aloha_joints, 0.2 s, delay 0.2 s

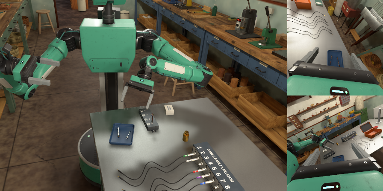R joints 61 28 -13 81 -70 87 -30, 674 -195 381, 7 98 -17, 97 -10 -20, 110. L joints 63 46 -57 126 -132 74 56, 603 131 191, 68 -35 -64, -32 -93 17, 110. Torso joints 606. Camera 1544 65 792, -85 9 -51, 9 100 4
[1.107, 0.807, -0.990, 2.191, -2.312, 1.298, 0.983, 1.00, 1.065, 0.491, -0.228, 1.414, -1.214, 1.522, -0.530, 1.00, 0.606]

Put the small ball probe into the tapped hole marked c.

[1.244, 0.815, -1.288, 2.233, -2.475, 1.255, 1.147, 1.00, 1.068, 0.491, -0.228, 1.413, -1.213, 1.523, -0.528, 1.00, 0.605]
